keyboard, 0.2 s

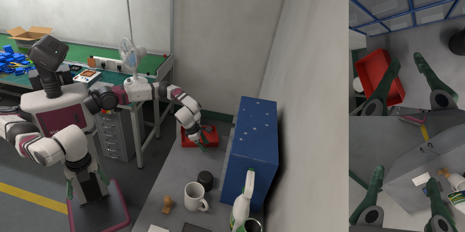R -273 627 443, 0 100 0, 90 0 44, 100. L 152 788 798, 52 85 0, -19 12 -97, 34. Camera 1743, 0 61 80, 100 0 0

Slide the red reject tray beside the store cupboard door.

L> d9 f6 w33 i1 q8 l2
